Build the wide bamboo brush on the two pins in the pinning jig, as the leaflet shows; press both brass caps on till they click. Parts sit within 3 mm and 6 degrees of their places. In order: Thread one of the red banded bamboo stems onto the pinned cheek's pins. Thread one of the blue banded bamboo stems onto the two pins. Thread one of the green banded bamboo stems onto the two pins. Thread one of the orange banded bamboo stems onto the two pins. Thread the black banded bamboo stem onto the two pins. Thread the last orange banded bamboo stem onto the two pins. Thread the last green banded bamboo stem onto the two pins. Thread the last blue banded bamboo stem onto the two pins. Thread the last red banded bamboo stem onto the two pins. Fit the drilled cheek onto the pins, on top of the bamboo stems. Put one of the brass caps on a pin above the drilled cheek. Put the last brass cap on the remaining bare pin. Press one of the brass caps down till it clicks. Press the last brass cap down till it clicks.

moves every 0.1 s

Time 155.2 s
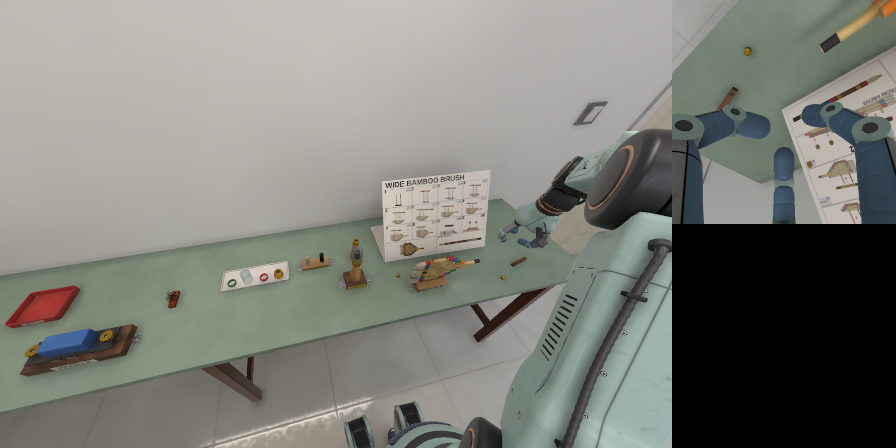C544 R636630369504598520445485582029t500479633i523513646m482511633e582533296

R529504503506524506500
R529505502506525507500
R528505503506524507500
R528505503506524507500
R529509502506524508500
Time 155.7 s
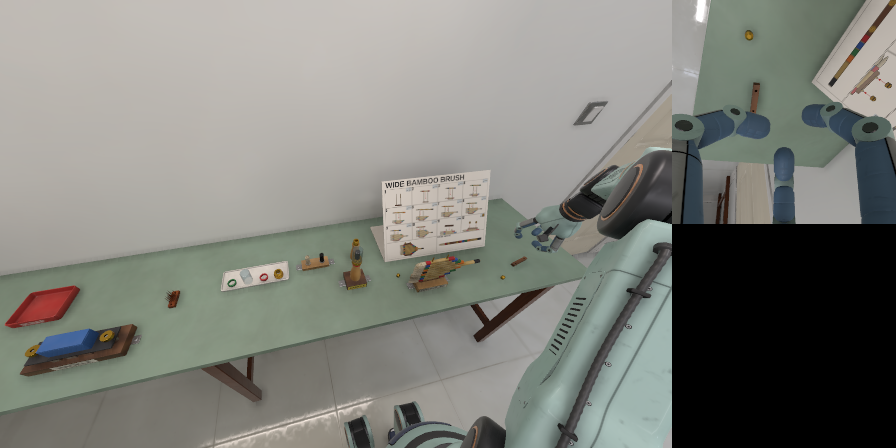C544 R652632371503596529491471595029t500479633i523513646m482511633e592539297

R529513502506523510500
R529518502505522512500
R529524503505522514500
R528531503505521516500
R526535502504519517500
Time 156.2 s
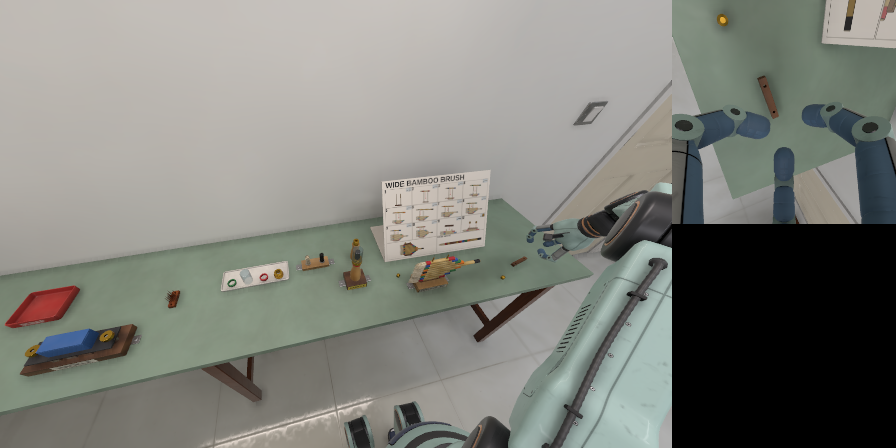C544 R667645373491592538538468587029t500479633i523513646m482511633e608555299

R522536501503516516500
R518533501502512514500
R512524501502508510500
R507515501501505506500
R503507500501503503500
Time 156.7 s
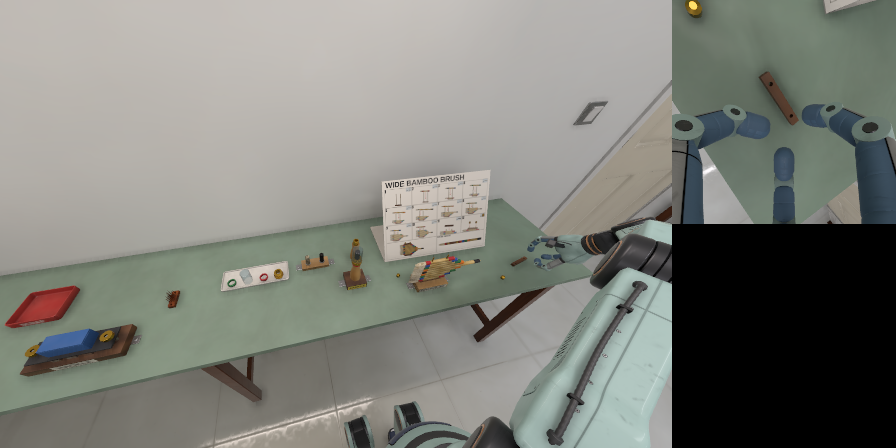C544 R674659374480588542559477577029t500479633i523513646m482511633e620575300

R501502500
R500500500
hold
R500501501
R499509503
R497518506499499500500
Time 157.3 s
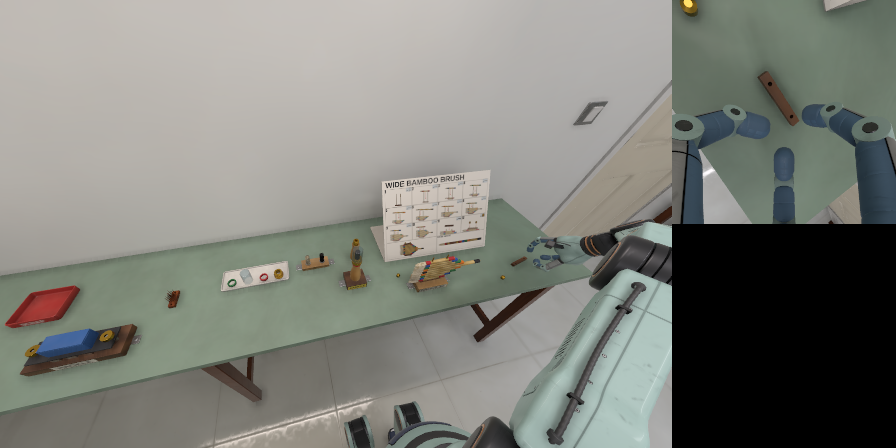C544 R674660375480588543559476577029t500479633i523513646m482511633e621577300

R495526510
R494531512500499500500
R496526509
R498518505
R499508503
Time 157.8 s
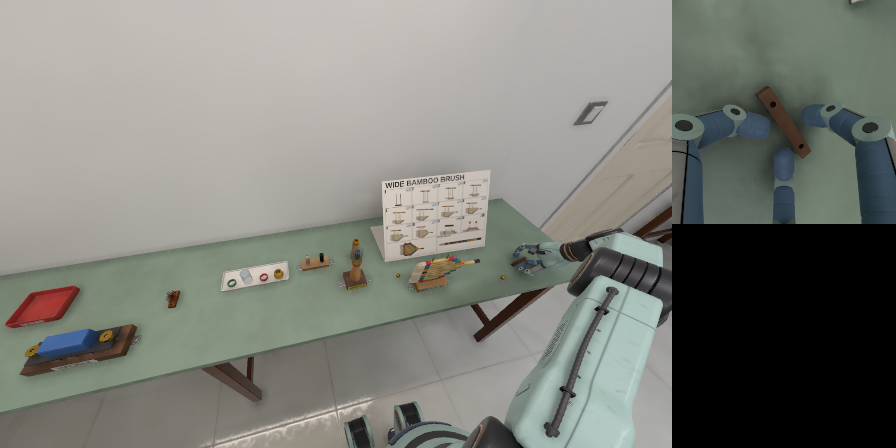C544 R672674379479588542558477578029t500479633i523513646m482511633e621588303

R499503501
hold
hold
Ri494497501
hold
Ri494497501
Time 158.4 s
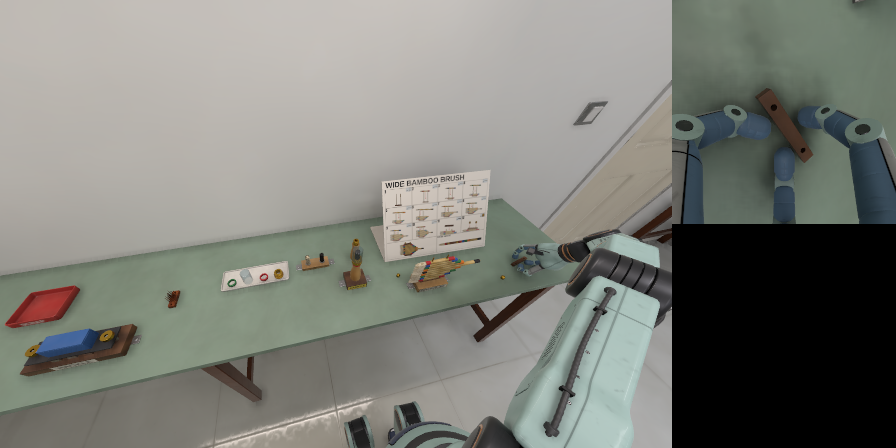C544 R672674379479588542558477578026t500479632i518511647m482511633e621588303

Ri494496500
Ri493495499
Ri492495498
Ri492495498
Ri491495497
Ri491495497
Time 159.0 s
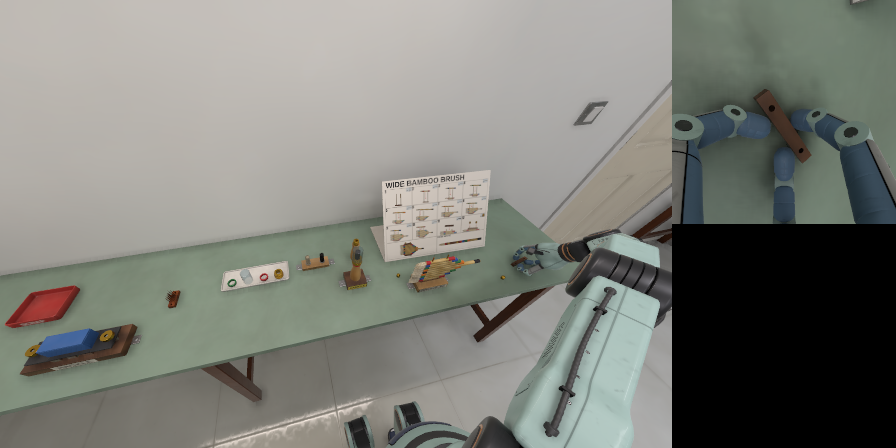C544 R672674380479588542558476578022t500479633i513507648m482511633e621588303

hold
hold
R500496499
R501488498
R502479497
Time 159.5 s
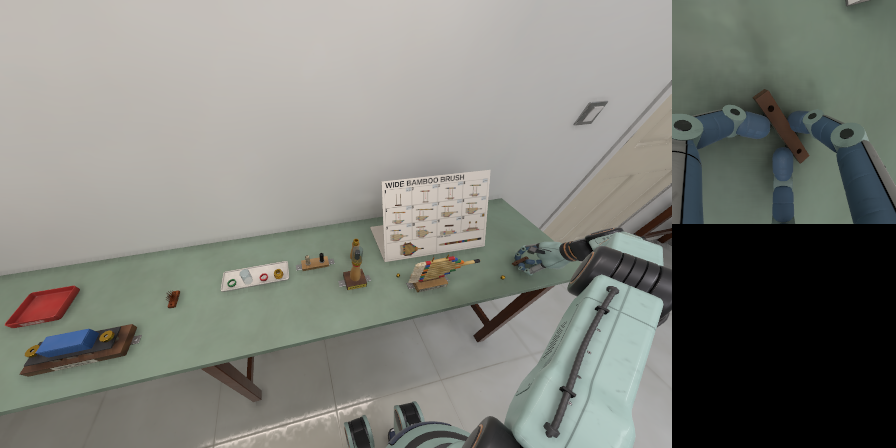C544 R672671379479588542558477578020t500479633i511506648m481510633e621586303

R502474494i493496497
R503477494
R502486496i493495497
R501493498
hold
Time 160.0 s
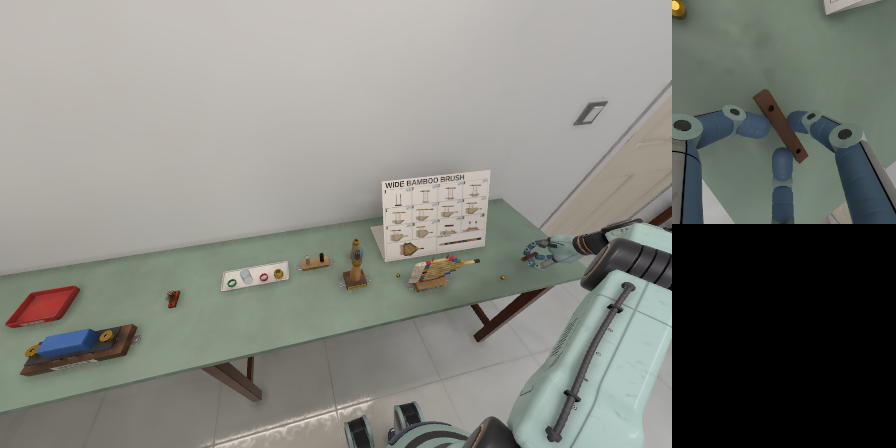C544 R673662377479588542558477578020t500478633i510506648m481509633e620579301

hold
hold
R496495497499501498500
R492489494499502495500
R485481489498503491500
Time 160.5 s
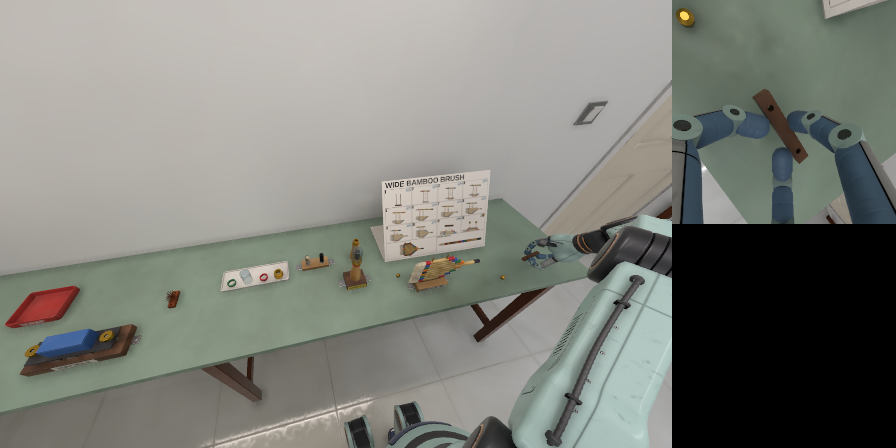C544 R671659375485590542559474577020t500478633i510506648m481509633e618572301

R479475484497503488500
R473469479497504485500
R470466477496505484500
R467465476496506484500
R465467477497506486500
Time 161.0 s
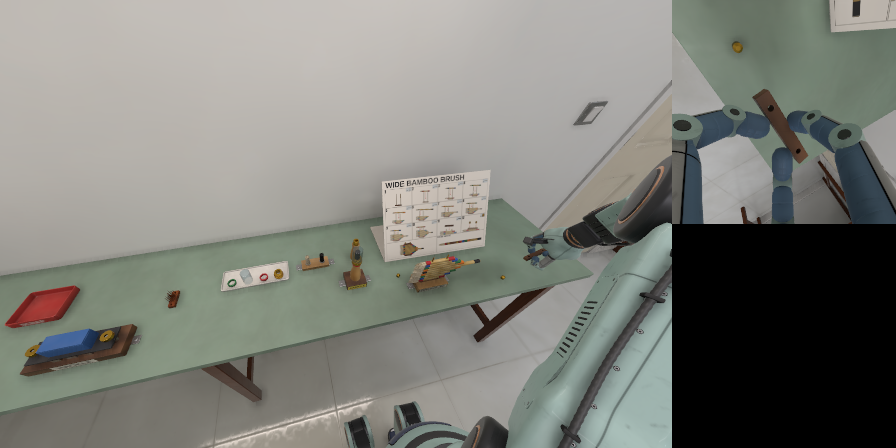C544 R656641363515591537556461573020t500478633i510506648m481509633e594539294

R461472478497505490500
R458477480498504493500
R455482483499503497500
R453487485499503501500
R451491487499503505500
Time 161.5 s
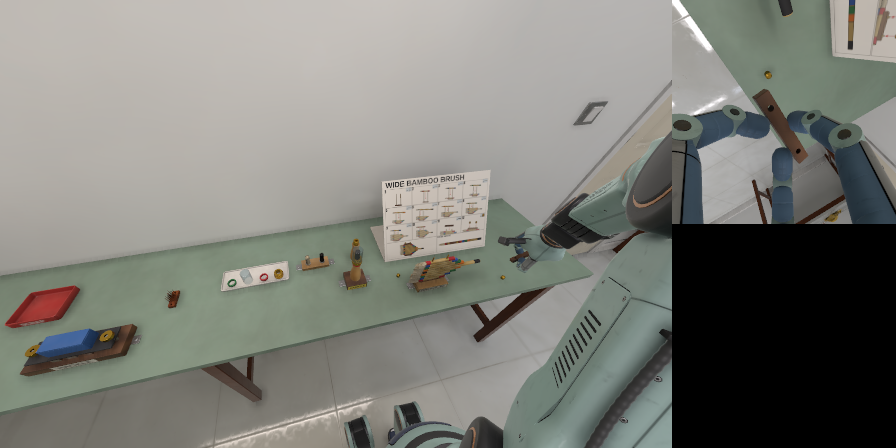C544 R632631352525590535558457569020t500478633i510506648m481509633e572522282

R450493490501502507500
R450496493502501509500
R450499496503501511500
R450503501505500514500
R452506505506499515500
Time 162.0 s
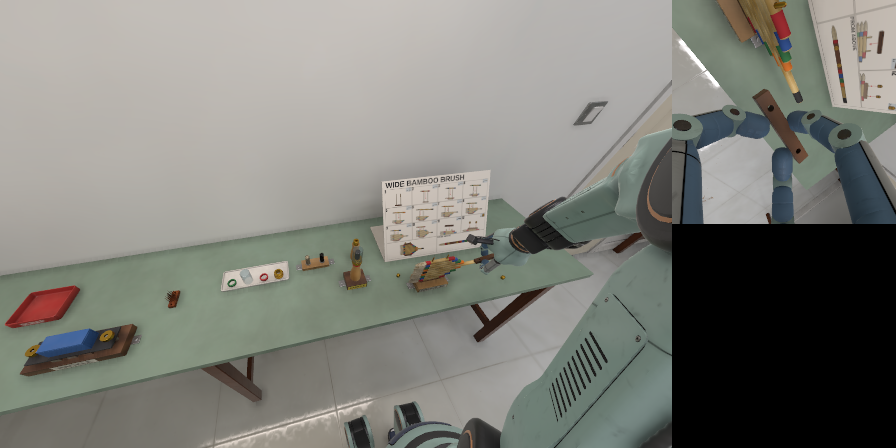C544 R604630349508591540567465566020t500478633i510506648m481509633e560516273

R458506507506499514500
R463506507505499513500
R474505506504499510500
R483503504503499507500
R492501502
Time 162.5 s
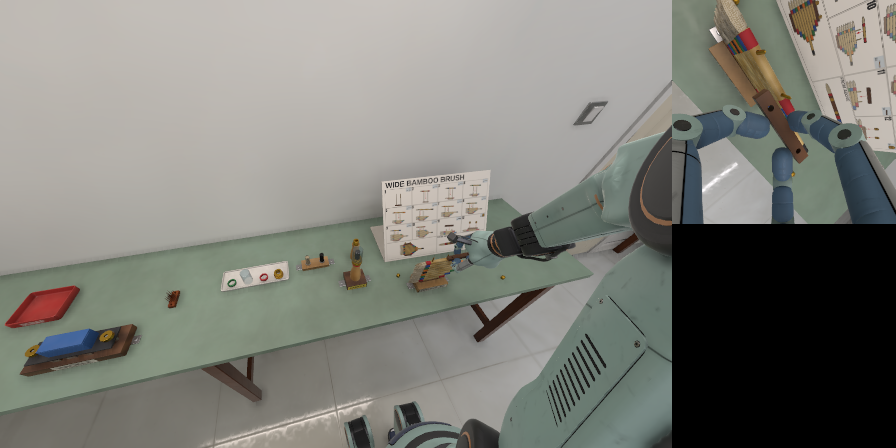C544 R588632352492588547571472564020t500478633i510506648m481509633e559516273

hold
hold
hold
R492502504
R484504509
R480505511
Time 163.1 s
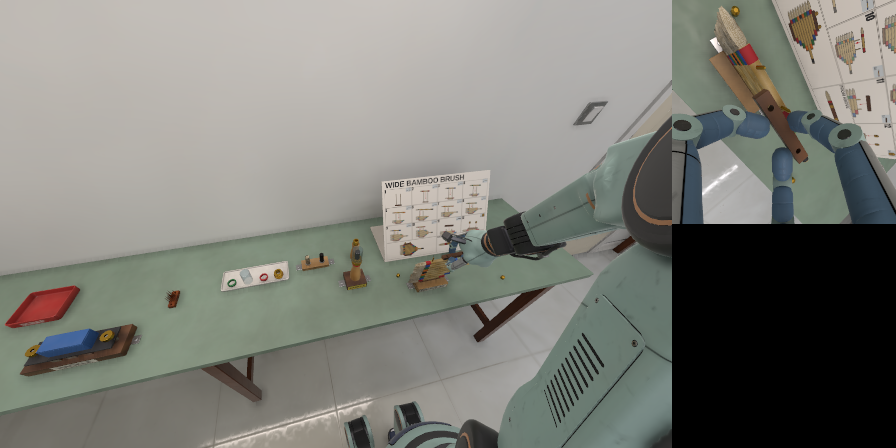C544 R585633354492588547571473564020t500478633i510506648m481509633e558516274

R480506511501500501500
R487508506
R496509502500500500500
R500508500
R500507500
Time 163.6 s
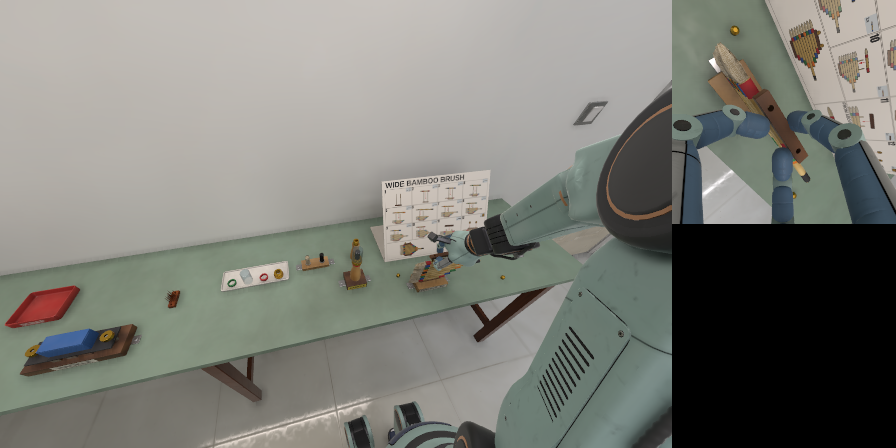C544 R579637357491588547572473564020t500478633i510506648m481509633e558517277

hold
hold
hold
R500503500
R500507500
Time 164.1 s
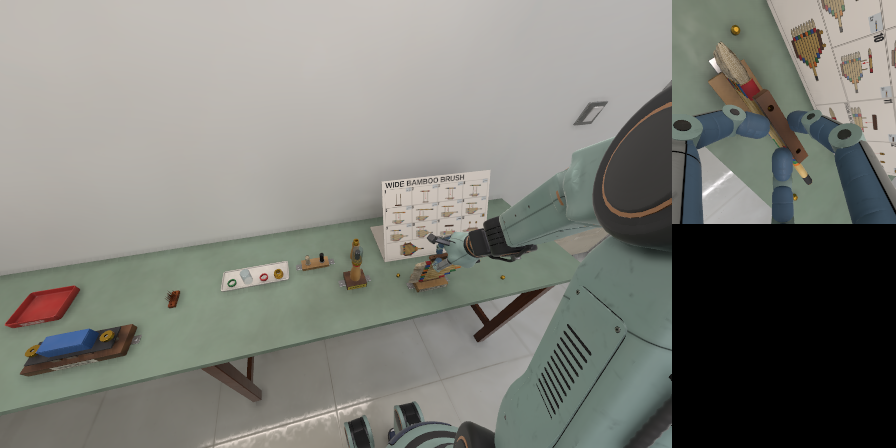C544 R579639357491588547572473564020t500478633i510506648m481509633e559518278

R500507500
R500505500
R500503500
hold
hold
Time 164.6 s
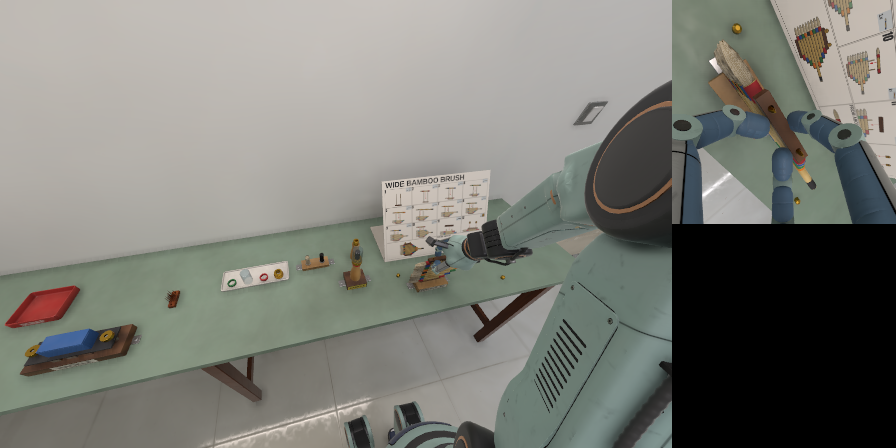C544 R579641357491588547572473564020t500478633i510506648m481509633e559519280

Ri506503500
hold
Ri506503500
Ri506503499
Ri506504499
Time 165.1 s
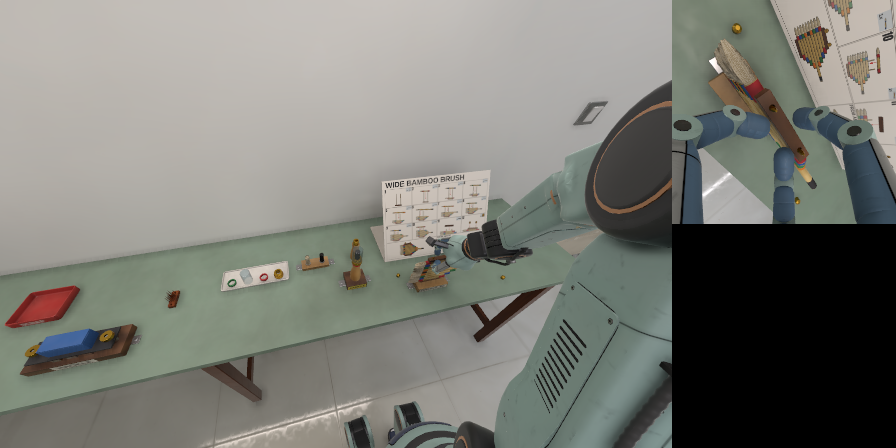C544 R579641357491588547572473564024t500479633i516509648m482510633e559519280

Ri506504500
hold
hold
hold
R501492496t500498500i506504485m498501500
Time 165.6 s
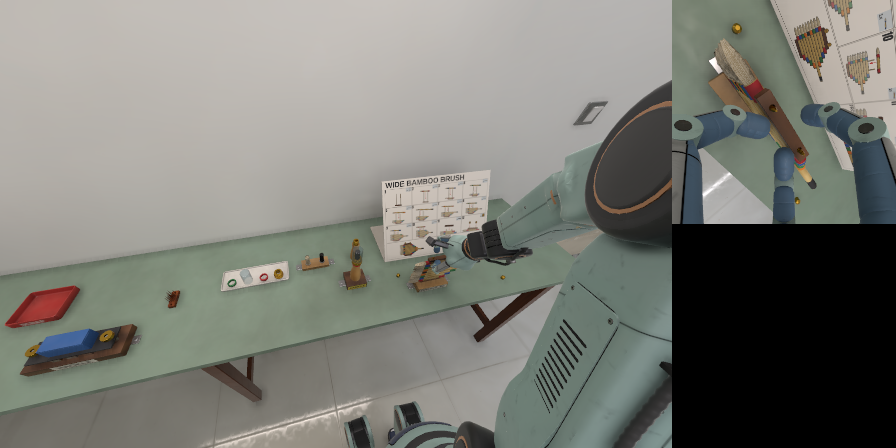C544 R579641356491588547572473564029t500479633i522513647m482511633e559519280

R501483492
R497473492498498498500
R491466496495495496500i497498496
R481470504491490492500i494496499
R473480512488486489500
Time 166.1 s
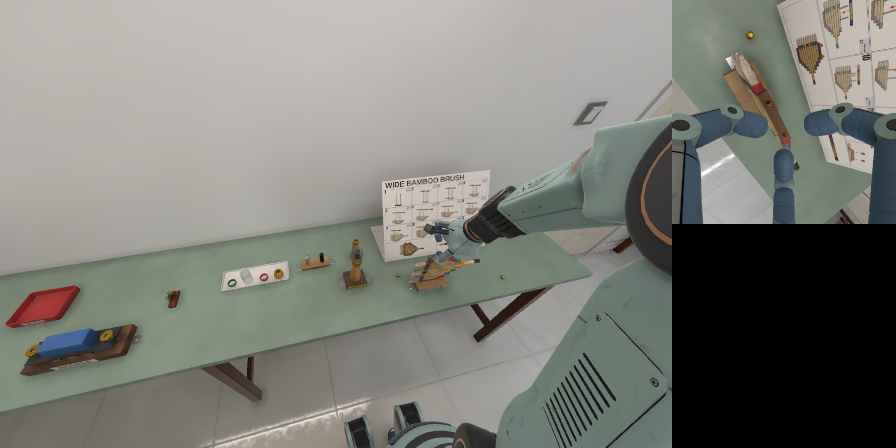C544 R574626355495592538561473574032t500477633i522513633m480511633e554514269

R469491516486484489500i497498500
R467501517485483491500
R469515516484483493500
R472527514484484495500
R477531512485486497500
